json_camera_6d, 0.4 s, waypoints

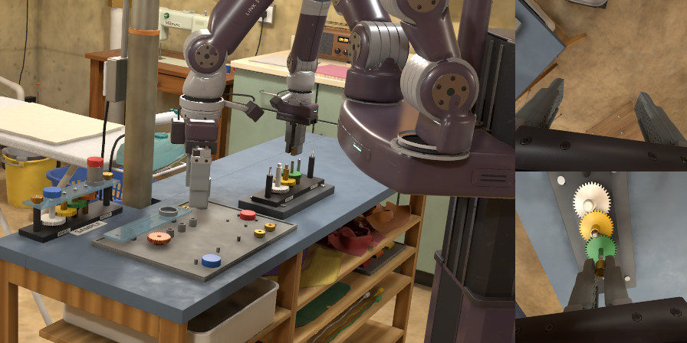R 94 -59 2208, -8 96 29, -85 -21 47, 14. L -99 29 1391, -8 95 29, 13 30 -95, 94. Base. Camera 712, 8 -95 -29
{"right": {"position": [0.094, -0.059, 2.208], "rotation": [-0.515, 0.205, -0.833, -0.854, -0.214, 0.475], "gripper": 0.014}, "left": {"position": [-0.099, 0.029, 1.391], "rotation": [0.988, 0.040, 0.146, 0.128, 0.296, -0.947], "gripper": 0.094}, "base": [0.000, 0.000, 0.000]}

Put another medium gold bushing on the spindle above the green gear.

{"right": {"position": [0.092, -0.051, 2.209], "rotation": [-0.515, 0.204, -0.833, -0.853, -0.214, 0.475], "gripper": 0.000}, "left": {"position": [-0.100, 0.029, 1.391], "rotation": [0.989, 0.039, 0.145, 0.128, 0.297, -0.946], "gripper": 0.094}, "base": [0.000, 0.000, 0.001]}
